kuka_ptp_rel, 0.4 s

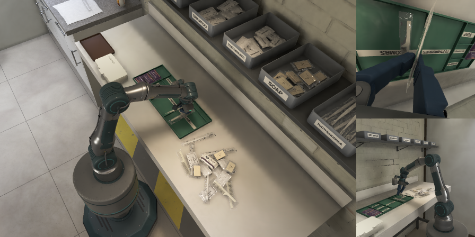R joints 8 13 103 23 65 -9, 527 16 68, 7 35 -93, 15 92 36, 3. Torso joints 18. Base. Camera -61 -843 1422, 32 49 -81, 84 -55 0

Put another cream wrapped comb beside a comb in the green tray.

PTP_REL {A1 -2.87, A2 3.71, A3 -0.20, A4 0.73, A5 -1.61, A6 -5.56}
GRIP(0.3)
